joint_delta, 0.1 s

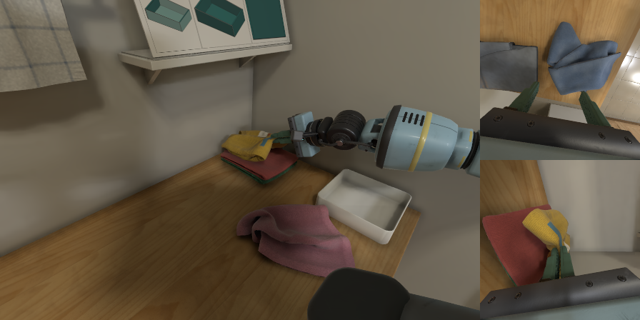R joints 125 98 -96 105 -111 21 -67, 563 -573 119, 91 0 -41, 41 -1 91, 5. L joints 145 79 -82 108 104 -115 -58, 415 450 205, 1 -1 -100, -100 0 -1, 78. Torso joints 301. Base. Head -45 32. Camera 209 -63 424, 60 -60 -53, -71 -71 0

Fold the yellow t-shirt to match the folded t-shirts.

R484501507498548528454501 B500500500
